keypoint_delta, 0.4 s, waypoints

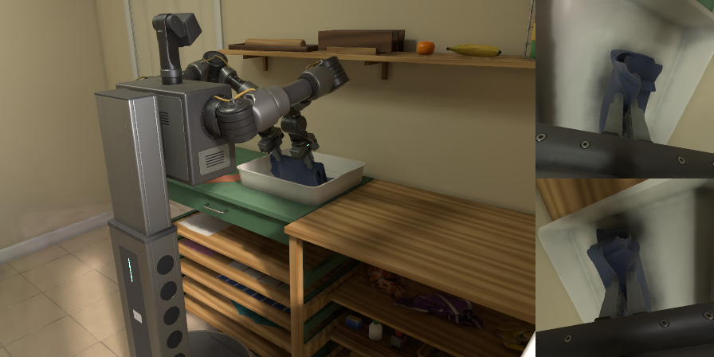R 152 575 1754, 34 87 36, -59 49 -64, 7. L 28 576 1868, 33 87 36, 59 -49 64, 7. Base. Camera 704, -1 34 94, 100 4 0

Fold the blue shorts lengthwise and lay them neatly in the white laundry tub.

R499503498496503497501498502 L499502499495503496501498501 B500500500
